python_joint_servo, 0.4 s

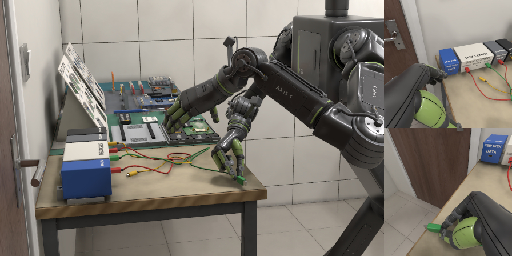R joints 32 22 -69 120 16 -60 83, 341 117 26, -15 62 -77, 97 23 0, 0, tips 15 37 125, 16 53 126, 7 45 63, -10 43 56, -22 42 51. L joints 36 56 -22 122 68 -71 58, 466 189 202, 1 -58 -82, -100 -2 0, 96, tips 15 12 123, 21 -106 124, 4 -106 125, -13 -107 122, -28 -104 102. Torso joints 440. Base. Camera 688 1448 515, -17 -95 -25, -98 18 -2
right.servo_j([0.551, 0.377, -1.212, 2.087, 0.275, -1.044, 1.440])
right.gripper.move(0.000)
right.move_thumb(0.015, 0.037, 0.125)
right.move_index(0.016, 0.053, 0.126)
right.move_middle(0.007, 0.045, 0.063)
right.move_ring(-0.010, 0.043, 0.056)
right.move_little(-0.022, 0.042, 0.051)
left.servo_j([0.636, 0.977, -0.377, 2.133, 1.192, -1.242, 1.005])
left.gripper.move(0.096)
left.move_thumb(0.015, 0.012, 0.123)
left.move_index(0.021, -0.106, 0.124)
left.move_middle(0.004, -0.106, 0.125)
left.move_ring(-0.013, -0.107, 0.122)
left.move_little(-0.028, -0.104, 0.102)
torso.move(0.440)
base.move(0.000, 0.000, 0.000)

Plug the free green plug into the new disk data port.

right.servo_j([0.567, 0.374, -1.202, 2.109, 0.294, -1.074, 1.442])
right.move_thumb(0.016, 0.049, 0.121)
right.move_index(0.018, 0.042, 0.123)
right.move_middle(0.007, 0.044, 0.063)
right.move_ring(-0.010, 0.042, 0.056)
